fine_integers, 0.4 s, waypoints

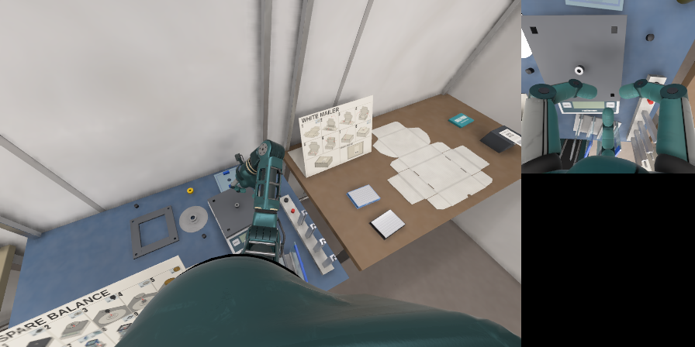R 507 -112 148, 0 0 -100, -30 -95 0, 37, tips 0 -26 136, 23 13 137, -23 13 137. Base. Camera 103 -22 839, 56 -18 -81, -30 -95 0
50709,-11213,14828,31028,-4773,-60,3654,0,-2648,13619,2303,1330,13666,-2306,1331,13665,0,0,0

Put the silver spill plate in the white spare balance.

50560,-11216,14912,31030,-4773,-22,3642,0,-2668,13701,2285,1319,13691,-2288,1321,13690,4439,-44,-175
